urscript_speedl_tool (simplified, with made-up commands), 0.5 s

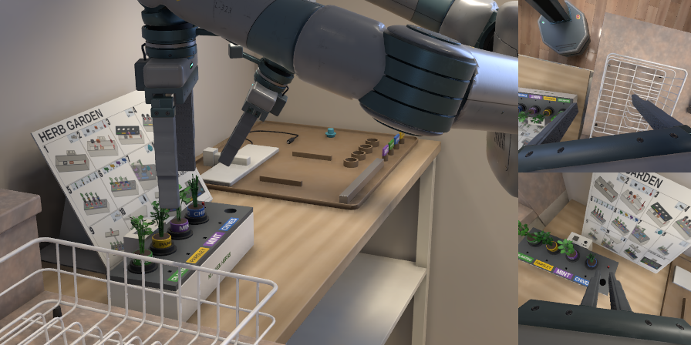R -69 494 1508, -48 87 11, 11 -6 99, 20. L -112 365 1020, 0 100 0, -7 0 -100, 128. Base. Camera 697, -1 33 94, 100 2 0

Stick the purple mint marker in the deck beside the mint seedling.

right: speedl(in_tool([-0.095, 0.220, -0.014, 0.13, -0.15, -0.43]), a=5)
right: rq_move(216)
left: speedl(in_tool([0.000, 0.000, 0.000, 0.00, 0.00, 0.00]), a=5)
left: rq_move(0)
set_base([0.000, 0.000, 0.000])
